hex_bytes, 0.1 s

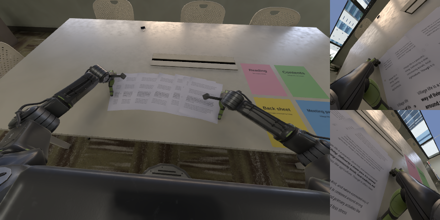R 318 581 388, 14 99 -3, 36 -2 93, 96, tips 13 -37 105, 20 130 107, 4 130 108, -13 131 105, -31 125 83. L -328 581 550, -14 99 0, 11 2 -99, 96, tips 13 37 105, 20 -130 106, 4 -131 108, -13 -131 104, -31 -125 83. Base. Head 5 58. Camera 1325, 0 84 54, 100 0 0

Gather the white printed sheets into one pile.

8948137EB7F580D79B0008008008008008008008008008008008008008008008008AF7E17EB80280085E000800800800800800800800800800800800800800800800800800800800800
